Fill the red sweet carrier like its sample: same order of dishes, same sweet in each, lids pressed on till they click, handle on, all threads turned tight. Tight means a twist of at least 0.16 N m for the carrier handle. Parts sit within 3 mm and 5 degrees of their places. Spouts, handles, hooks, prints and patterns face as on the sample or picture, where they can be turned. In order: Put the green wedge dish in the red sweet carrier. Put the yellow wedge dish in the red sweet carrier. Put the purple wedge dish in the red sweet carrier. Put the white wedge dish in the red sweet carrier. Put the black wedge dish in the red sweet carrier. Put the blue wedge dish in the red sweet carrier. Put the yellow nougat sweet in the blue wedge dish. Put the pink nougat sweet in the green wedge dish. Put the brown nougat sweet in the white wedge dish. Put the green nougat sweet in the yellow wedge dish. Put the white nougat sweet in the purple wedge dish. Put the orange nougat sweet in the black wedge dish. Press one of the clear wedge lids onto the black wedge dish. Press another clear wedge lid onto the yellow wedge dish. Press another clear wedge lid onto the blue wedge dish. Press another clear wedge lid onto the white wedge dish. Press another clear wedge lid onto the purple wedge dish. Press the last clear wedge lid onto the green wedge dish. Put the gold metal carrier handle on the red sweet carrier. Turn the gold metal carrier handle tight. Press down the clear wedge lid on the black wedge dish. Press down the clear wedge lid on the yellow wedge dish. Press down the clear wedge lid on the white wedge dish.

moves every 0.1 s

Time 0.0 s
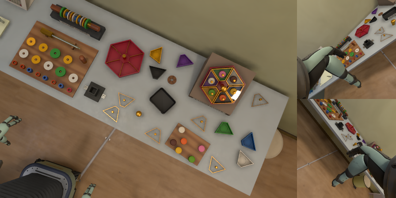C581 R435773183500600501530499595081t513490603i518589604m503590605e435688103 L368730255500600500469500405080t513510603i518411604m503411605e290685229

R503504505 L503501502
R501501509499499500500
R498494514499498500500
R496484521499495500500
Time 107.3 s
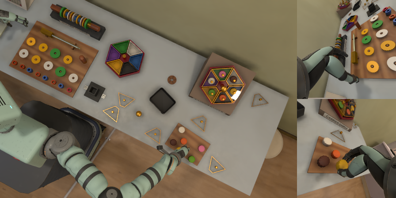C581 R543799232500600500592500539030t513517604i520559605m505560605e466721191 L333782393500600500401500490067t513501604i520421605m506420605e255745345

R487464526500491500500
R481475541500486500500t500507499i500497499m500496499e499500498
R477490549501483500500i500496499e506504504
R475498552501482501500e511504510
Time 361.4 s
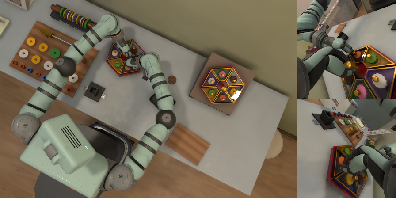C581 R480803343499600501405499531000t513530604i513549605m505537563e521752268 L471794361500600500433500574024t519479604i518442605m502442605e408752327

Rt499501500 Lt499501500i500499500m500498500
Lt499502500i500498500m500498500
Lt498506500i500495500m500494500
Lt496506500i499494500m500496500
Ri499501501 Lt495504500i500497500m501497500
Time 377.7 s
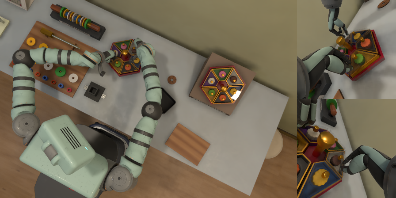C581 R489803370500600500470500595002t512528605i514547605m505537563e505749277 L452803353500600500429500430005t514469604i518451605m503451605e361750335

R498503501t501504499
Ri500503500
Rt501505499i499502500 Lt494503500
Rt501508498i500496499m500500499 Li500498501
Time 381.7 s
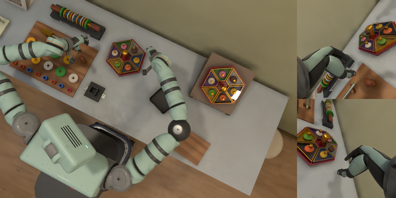C581 R507779346501600501470499595025t513514605i513565605m506537563e532729255 L416778362501600500440500420039t513487605i518434605m503434605e332733323

R536497451e531496456 L446499510500494501500
R536498451499499501500 L458499508500495501500
R536498452 L472498506500496501500
R536498452 L485499503
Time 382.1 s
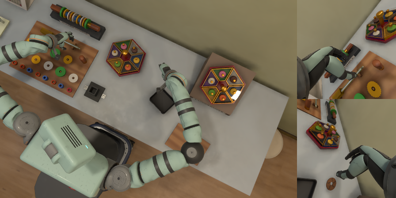C581 R522778325500600501469499595029t513511604i513568605m506537563e544728234 L399778366500600500445500416045t513490605i518432605m503432605e320730313

R536499452 L495499500500499500500
R536500452
R535499452499499500500e506497454
R533499455
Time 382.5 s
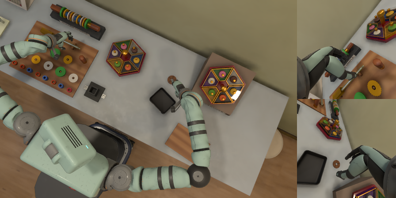C581 R537777305500600501468499595029t513511604i513568605m506537563e549727212 L399778366500600500445500416045t513490605i518432605m503432605e320729312

R530500460
R523500468
R515499479
R508499488
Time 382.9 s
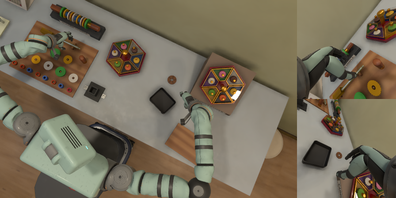C581 R546778293500600500468500595029t513511604i513568605m506537563e549727199 L399778366500600500445500416045t513490605i518432605m503432605e320729312

R503499495
hold
hold
hold
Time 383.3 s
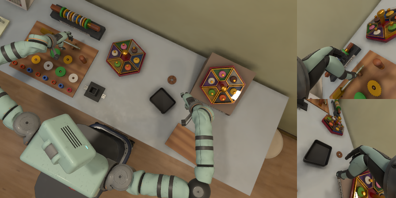C581 R547778292500600500468500595029t513511604i513568605m506537563e548727198 L399778366500600500445500416045t513490605i518432605m503432605e320729312

hold
hold
hold
hold
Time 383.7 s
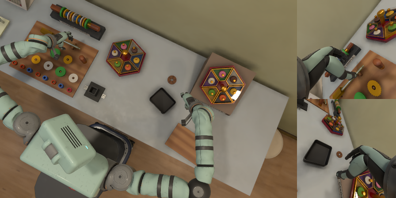C581 R547778292500600500468500595029t513511604i513568605m506537563e549727198 L399778366500600500445500416045t513490605i518432605m503432605e320729312

done
